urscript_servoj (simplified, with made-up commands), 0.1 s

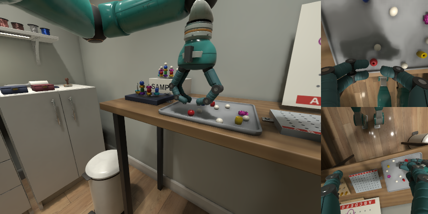R joints 145 40 -69 99 121 -99 6, 370 41 1045, 0 0 -100, 0 100 0, 126, tips 0 -75 146, 12 74 147, -12 74 147. L joints 93 79 -53 126 -87 94 -17, 428 222 837, 1 0 -100, 5 -100 0, 19, tips 0 19 129, 12 -18 131, -12 -18 131. Torso joints 350. Base. Camera 156 66 918, 67 68 -28, 71 -70 0
right: servoj([2.5341, 0.7011, -1.2122, 1.7336, 2.1038, -1.7253, 0.1039])
right: rq_move(0)
right: set_thumb([0.000, -0.075, 0.146])
right: set_index([0.012, 0.074, 0.147])
right: set_middle([-0.012, 0.074, 0.147])
left: servoj([1.6201, 1.3784, -0.9327, 2.1999, -1.5119, 1.6371, -0.3031])
left: rq_move(216)
left: set_thumb([0.000, 0.019, 0.129])
left: set_index([0.012, -0.018, 0.131])
left: set_middle([-0.012, -0.018, 0.131])
set_torso([0.350])
set_base([0.000, 0.000, 0.0000])

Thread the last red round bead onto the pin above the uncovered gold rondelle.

left: servoj([1.6178, 1.3806, -0.9308, 2.1951, -1.5051, 1.6348, -0.3117])
left: rq_move(215)
set_base([0.000, 0.000, -0.0001])
